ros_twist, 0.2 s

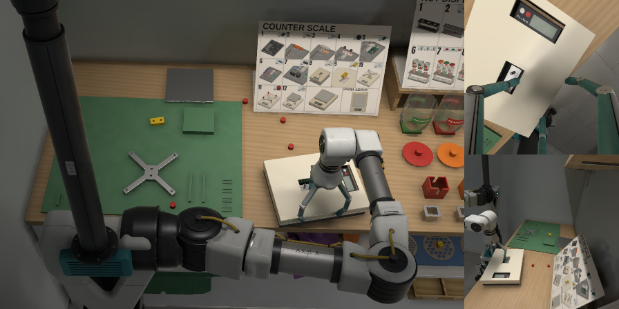R 321 -539 836, -1 -1 -100, -98 -18 1, 107, tips 0 -58 199, 53 32 199, -51 32 200. Base. Camera -463 -222 2161, 59 -5 -81, -2 -100 5

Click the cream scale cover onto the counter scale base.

twist: {linear: {x: 0.000, y: 0.000, z: -0.030}, angular: {x: 0.00, y: 0.03, z: 0.00}}
gripper: {position: 0.093}
thumb: {thumb_x: 0.000, thumb_y: 0.000, thumb_z: 0.000}
index: {index_x: 0.000, index_y: 0.000, index_z: 0.000}
middle: {middle_x: 0.000, middle_y: 0.000, middle_z: 0.000}
cmd_vel: {linear: {x: 0.000, y: 0.000}, angular: {z: 0.00}}
